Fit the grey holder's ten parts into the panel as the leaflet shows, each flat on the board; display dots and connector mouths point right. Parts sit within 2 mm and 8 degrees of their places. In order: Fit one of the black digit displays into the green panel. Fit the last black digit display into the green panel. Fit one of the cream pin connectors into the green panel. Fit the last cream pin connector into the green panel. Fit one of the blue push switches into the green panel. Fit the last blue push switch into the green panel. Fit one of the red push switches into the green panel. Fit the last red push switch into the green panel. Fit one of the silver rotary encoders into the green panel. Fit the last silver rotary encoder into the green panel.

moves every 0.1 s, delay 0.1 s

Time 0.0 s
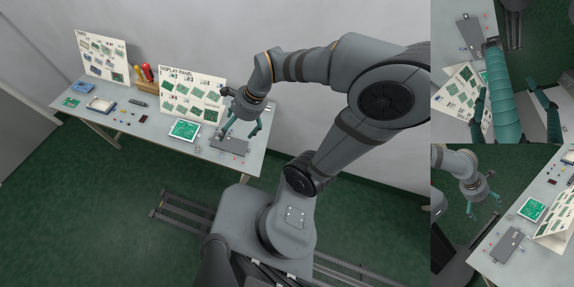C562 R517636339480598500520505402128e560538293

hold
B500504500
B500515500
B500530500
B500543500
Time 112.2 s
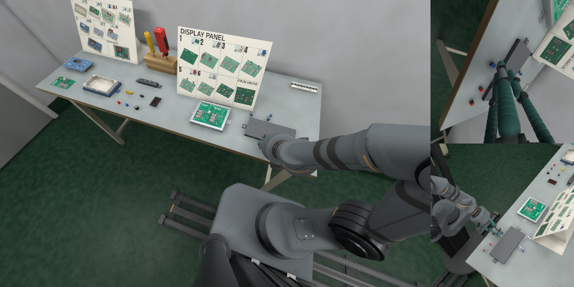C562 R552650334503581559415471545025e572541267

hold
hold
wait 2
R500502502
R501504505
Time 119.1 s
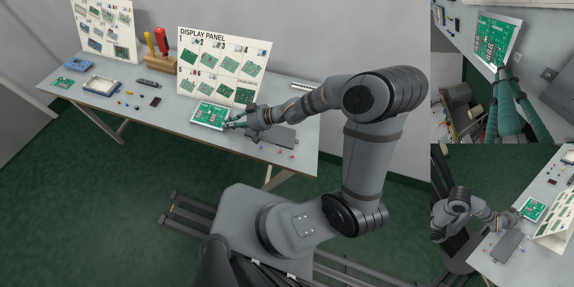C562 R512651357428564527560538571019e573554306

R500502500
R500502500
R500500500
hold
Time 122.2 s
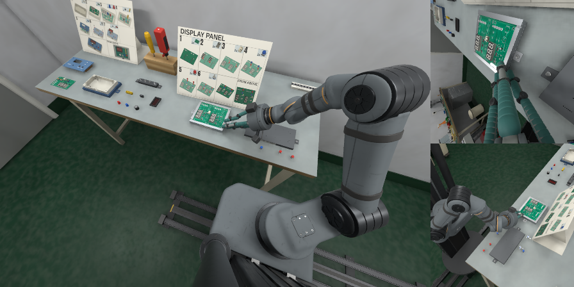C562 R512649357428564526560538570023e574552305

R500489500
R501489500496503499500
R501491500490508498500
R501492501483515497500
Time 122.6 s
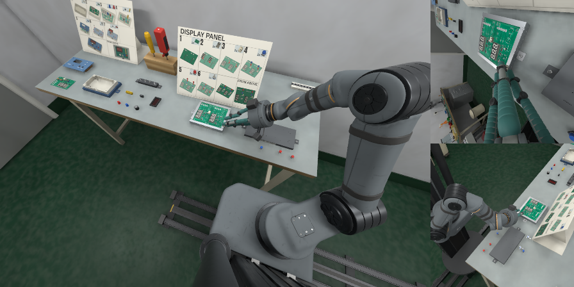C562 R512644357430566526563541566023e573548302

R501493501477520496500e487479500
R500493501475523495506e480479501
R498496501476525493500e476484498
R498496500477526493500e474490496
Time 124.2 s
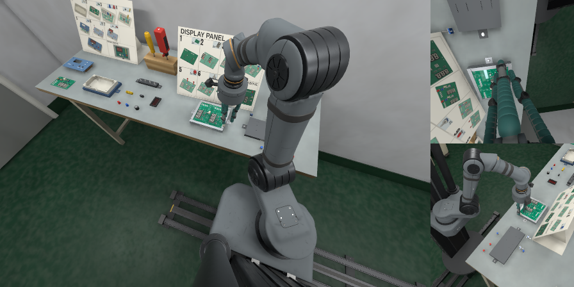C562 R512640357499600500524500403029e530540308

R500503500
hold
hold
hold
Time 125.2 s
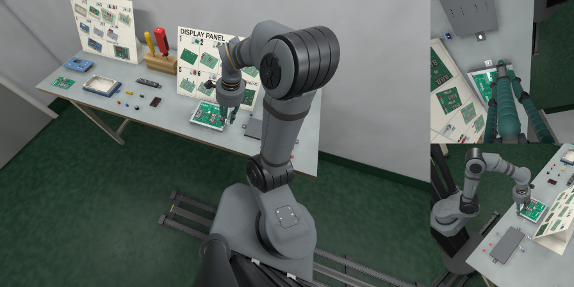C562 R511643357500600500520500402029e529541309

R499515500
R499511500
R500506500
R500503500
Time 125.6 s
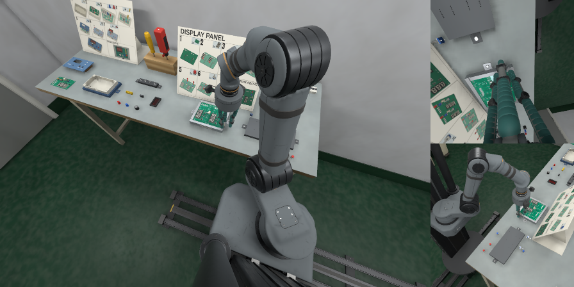C562 R511649357500600500515500401029e527542311

hold
hold
R500500500500501500486
hold
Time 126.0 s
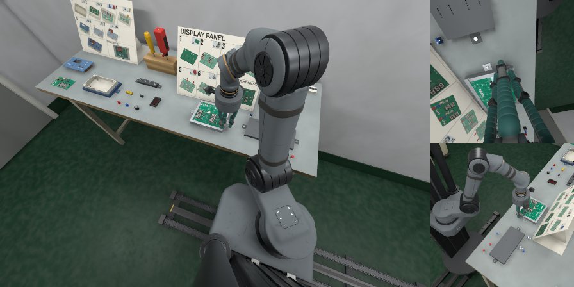C562 R511649357500600501515501401029e527542311

hold
hold
hold
hold
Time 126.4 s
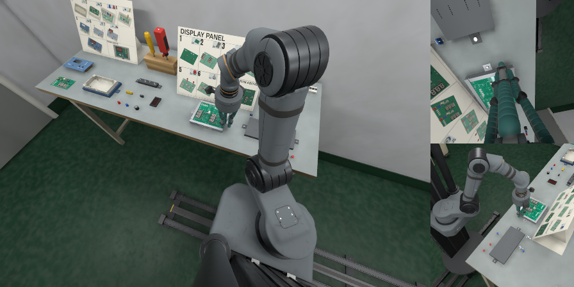C562 R511650357500600501515501401019e527542311

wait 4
R500498500
R500496500
R500492500
R500486501
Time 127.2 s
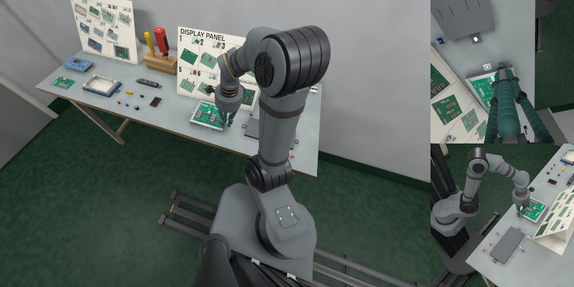C562 R511648357500600501515501401019e528541310

R500478504499499498500
R499473507498499494500
R498475512497499489500
R497482517495499485500
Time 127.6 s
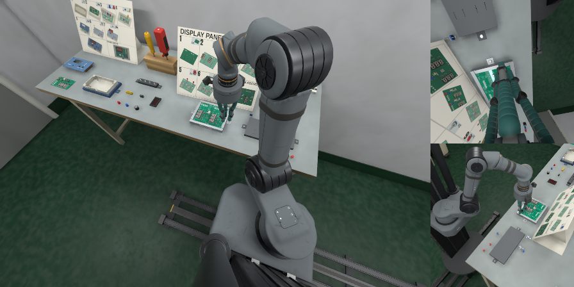C562 R511637360508600498516497401019e525542311

R497494521494500482500
R497506523494500482500
R497517519495499484500
R498523514495499488500
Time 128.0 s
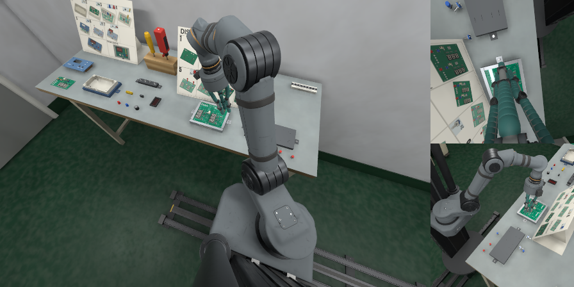C562 R510638369532594489514484402019e512553326

R500523508497499493500
R500519504
R500511501501500500500
R500505500
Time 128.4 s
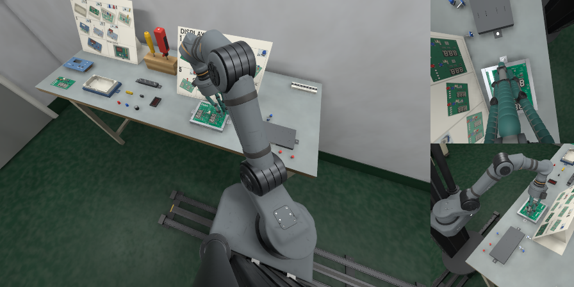C562 R509646371539591487513480403019e507559332

R500502500
hold
hold
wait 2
R500502500
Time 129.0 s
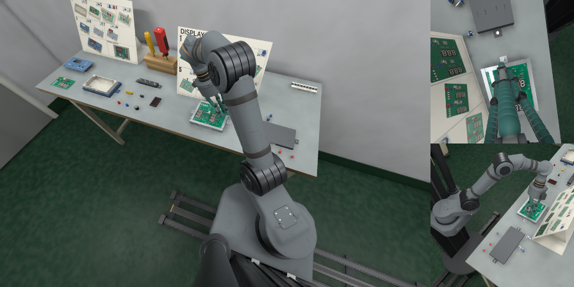C562 R509646371538591487513480403019e507559332

R499504499
R499505499
R499505499
R500504500
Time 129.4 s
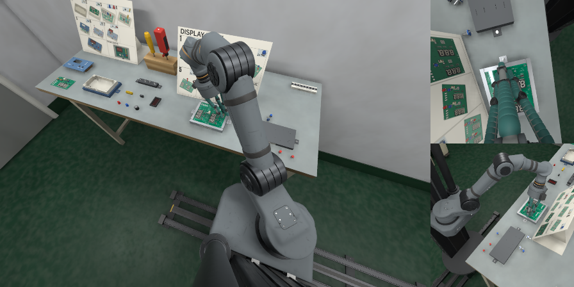C562 R509648371538591487513480403019e507559332

R500503500
R500502500
hold
hold
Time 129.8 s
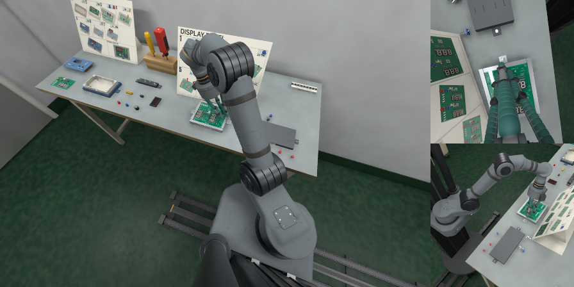C562 R509649371538591487513480403019e506560332

R500501500
hold
R500502500
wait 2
R500501500500500500510
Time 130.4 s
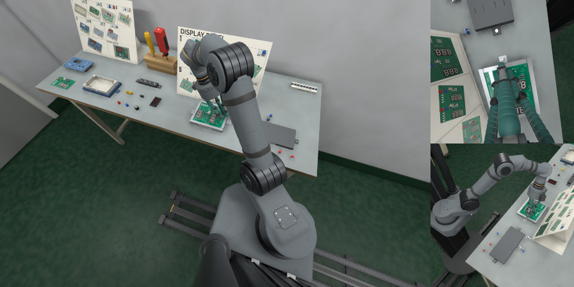C562 R509650371538591487513481403019e506560333

R500501500500500500506
hold
hold
hold
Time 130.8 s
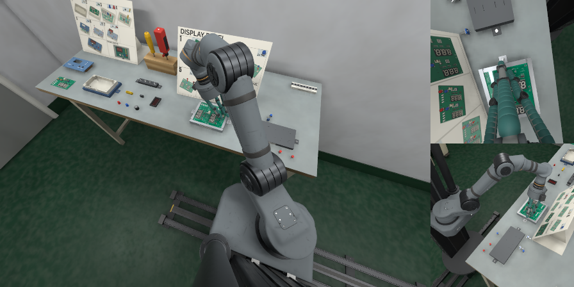C562 R509650371538591487513481403025e506560333

hold
R500499501
R500497501
R500494500
R501492499
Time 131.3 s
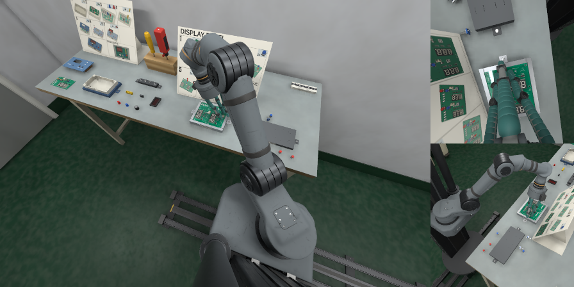C562 R509648371538591487513481403025e507559332

R501490499
R502489499500499500500
R506484493500494501500
R512479487500487502515
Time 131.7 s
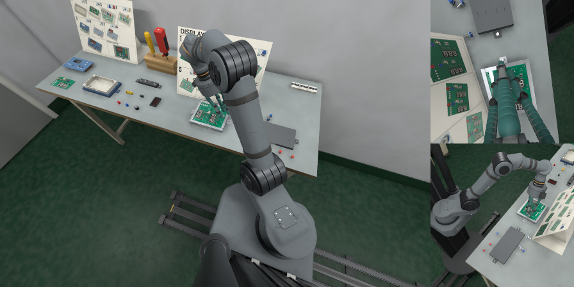C562 R511643369538592488517481403025e509556329

R519479478500478503500
R525483471500470502500
R530488466501465501500
R532492464501463500500
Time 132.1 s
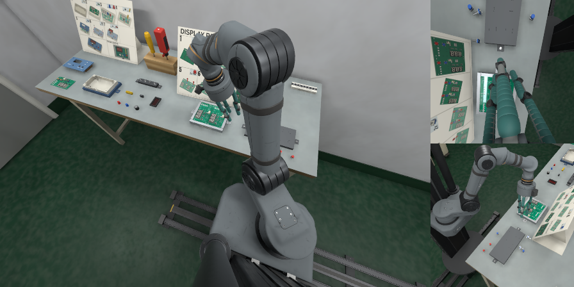C562 R521636358536593506556484419040e522541308

R533496463501463497500
R531500465501465495500
R522502474500475495500
R513502486499486497500
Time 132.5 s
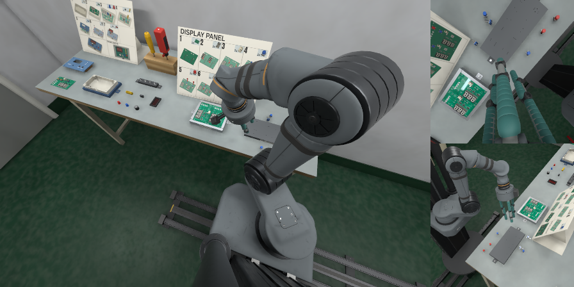C562 R533635344532591527588482455040e539538284

R508502492499492497500e514502492
R507502492499493497500e519501500
R508502491500492498500e526500506
R509502492500492498500e530499511
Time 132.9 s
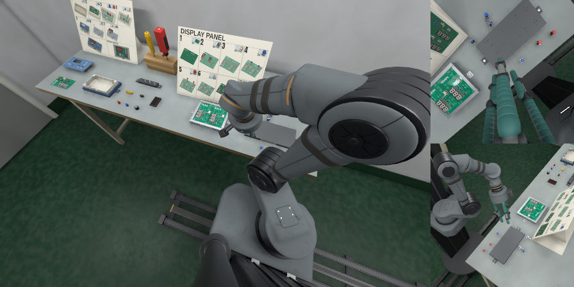C562 R537636340532589531592478467040e548538282

R509503491500492498500e529499513
R508503490500492498500e525499511
R508504490500491498500e521499509
R510507488500490497500e517499507
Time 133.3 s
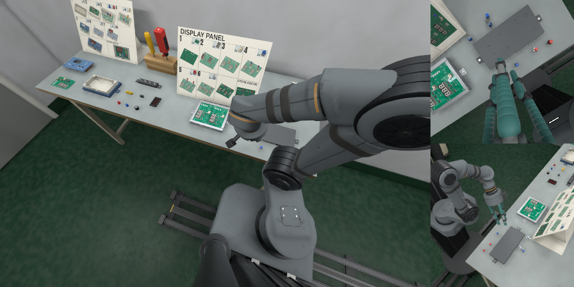C562 R540637336531588537595475479040e560538287

R511509487500490497500
R511509487500489496500
R511509487500489496500
R511514488499492497500
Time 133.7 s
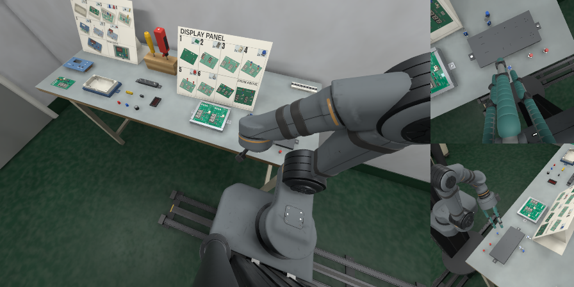C562 R545641330530585544595469495040e564537286

R510518489499494498500
R505518492
R502514496499499500500
R501509499
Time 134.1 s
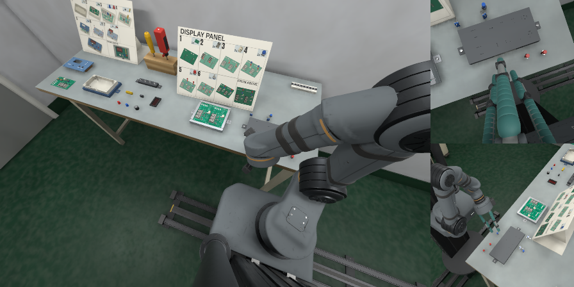C562 R548648327530584545594467500040e560539285

R500504499e500502495
R500501499
hold
hold
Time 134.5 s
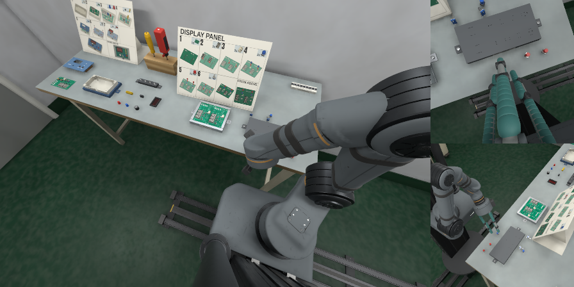C562 R548649327529584545594467500040e560539283

hold
R500500500
hold
hold
R501499502496501504482
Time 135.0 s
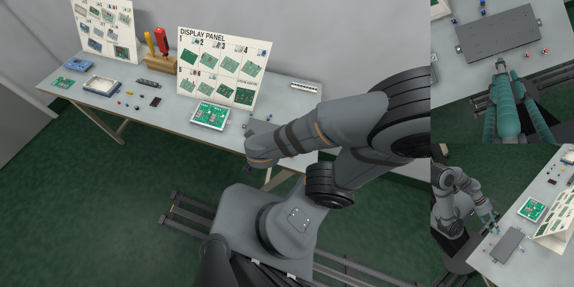C562 R548649327529585545594467501040e560539283

R503497504491503508500
R507496507485506512500
R508496510481508515500
R507496512480508516500
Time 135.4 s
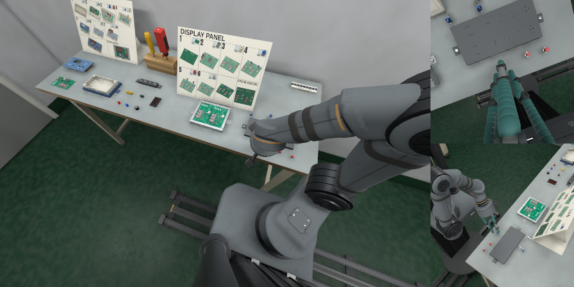C562 R550648329519594527598481498022e571538283

R506497512482508514500
R504498509486506511500
R502499505492502507500
R501500501497501503500
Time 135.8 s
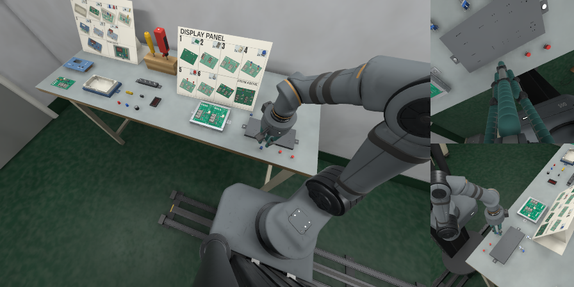C562 R552647333501600501600499490022e572539289

hold
R500500500
hold
hold
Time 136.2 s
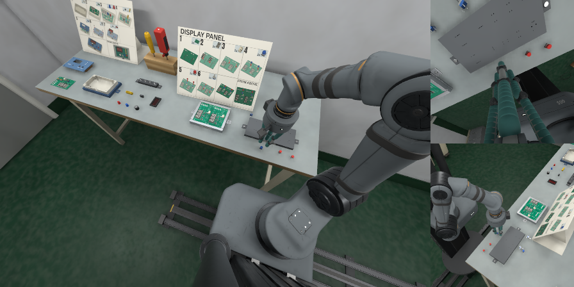C562 R552647333500600500599500490022e572539289

hold
R499502499
R499506497500499500500
R499512497500498499500
R499515498
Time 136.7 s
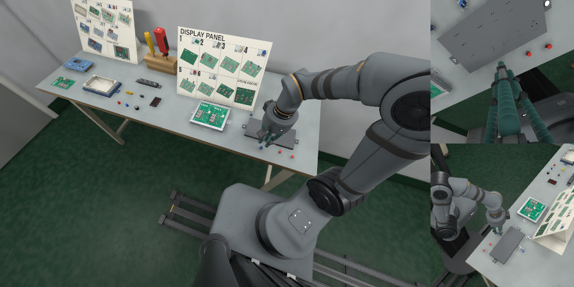C562 R552649333500600500600500491022e572540290

R498514499500499500500
R499511499
R500507499
R500503500
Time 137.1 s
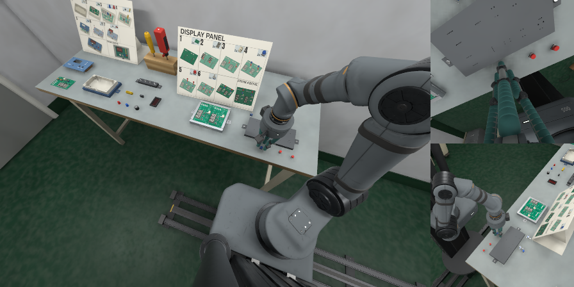C562 R552655332500600500600500492022e570541293

hold
hold
R501500500500500500490
hold
hold
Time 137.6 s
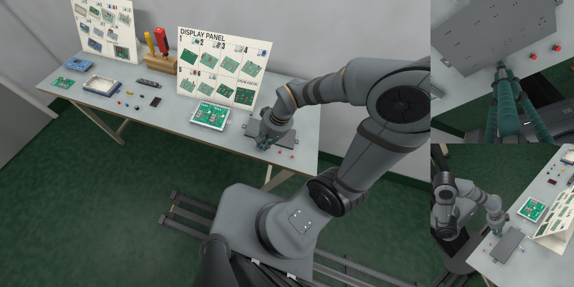C562 R552655332500600500600500492020e570541293

hold
hold
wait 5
R500499500
R500497500
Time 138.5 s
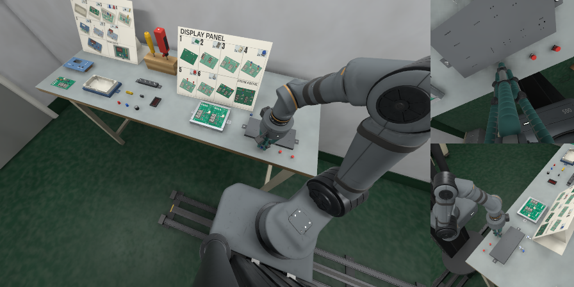C562 R552655332500600500600500492016e570541293

R499493500
R498489501501500500500
R495481504505500500500
R491475507511499500500
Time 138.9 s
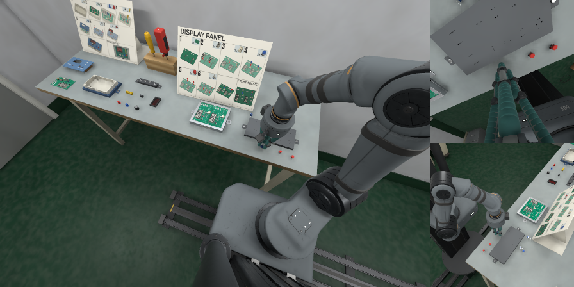C562 R551650333500600504600500492016e572539289

R483473512520497500500
R473474519526496502500
R462477528524495504500
R456483535518494505500
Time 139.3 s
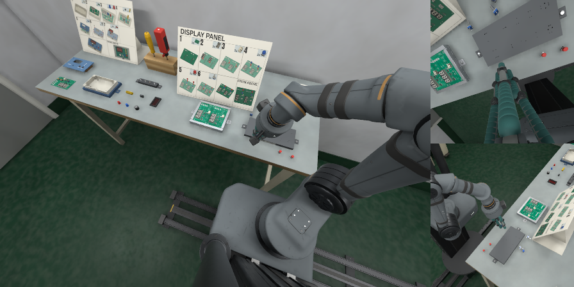C562 R540638342497593537600504498016e576537279

R453489540511494504500
R452493541506494504500
R453497542504494503500e469508531
R453501543502493502500e466512535
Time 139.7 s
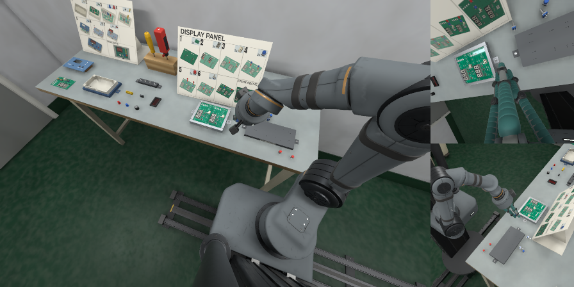C562 R519635359489588546599508508016e564539290

R455504543494494499500e459514545
R458507542486495496500e452519556
R463512536480496493500
R470514529478497491500
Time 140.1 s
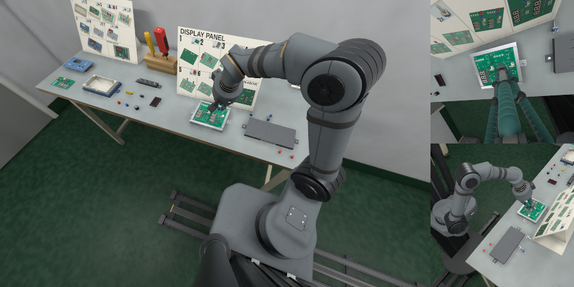C562 R501638376491596526599505515016e543548314

R475515523480497492500
R481518517484498494500
R489518511490499496500
R495514506497500498500
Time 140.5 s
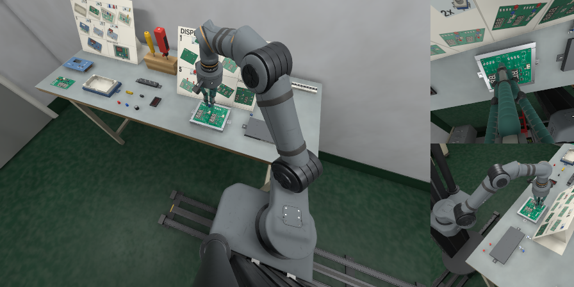C562 R492645384500600500598500518016e524562335

R499509502
R500505500
hold
hold
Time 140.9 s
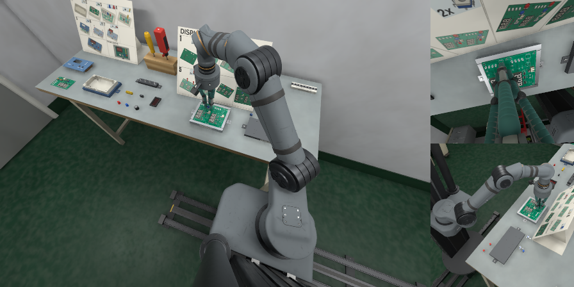C562 R491648384500600501598500518016e523563336

hold
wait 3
R500502500
R500504500
R501505500
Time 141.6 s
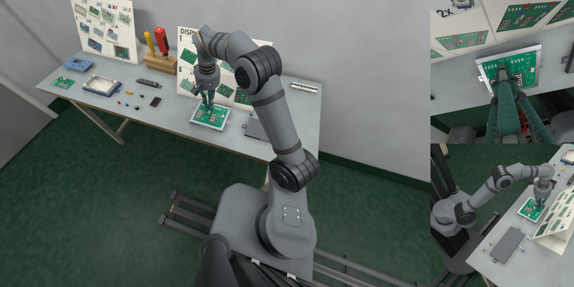C562 R491648384500600500598500517016e523564336

R501505501500501500500
R500504501
R499503500
hold
